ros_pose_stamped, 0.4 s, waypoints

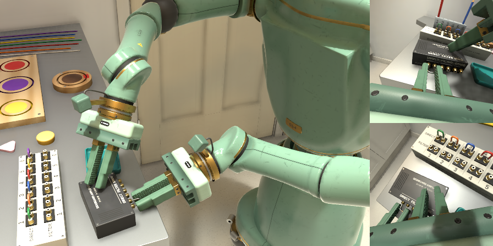R 741 46 850, 51 31 -80, 52 -85 0, 14. L 681 105 818, 96 -12 -25, -12 -99 0, 16. Camera 894 588 1349, -44 -70 -57, -85 53 1
right_pose: {position: {x: 0.7415, y: 0.0464, z: 0.8504}, orientation: {x: -0.913, y: -0.259, z: -0.304, w: 0.084}}
right_gripper: {position: 0.0139}
left_pose: {position: {x: 0.6810, y: 0.1050, z: 0.8175}, orientation: {x: 0.790, y: -0.046, z: 0.610, w: 0.039}}
left_gripper: {position: 0.0158}

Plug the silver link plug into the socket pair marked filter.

right_pose: {position: {x: 0.7420, y: 0.0469, z: 0.8330}, orientation: {x: -0.917, y: -0.259, z: -0.291, w: 0.081}}
right_gripper: {position: 0.0140}
left_pose: {position: {x: 0.6677, y: 0.1065, z: 0.8160}, orientation: {x: 0.792, y: -0.046, z: 0.608, w: 0.039}}
left_gripper: {position: 0.0001}
